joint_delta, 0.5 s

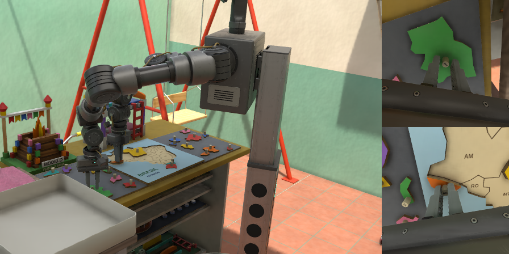R joints 75 -15 -115 53 -65 0 -5, 508 50 46, 0 -1 -100, -24 -97 1, 11. L joints 82 39 -125 92 -50 -8 -91, 486 335 42, 0 0 -100, 80 60 0, 21. Torso joints 814. Base. Camera -234 1707 798, 24 -92 -31, -96 -27 7

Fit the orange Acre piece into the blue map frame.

R492497495489506500494489 L484498510485502496489500 T499 B500500500
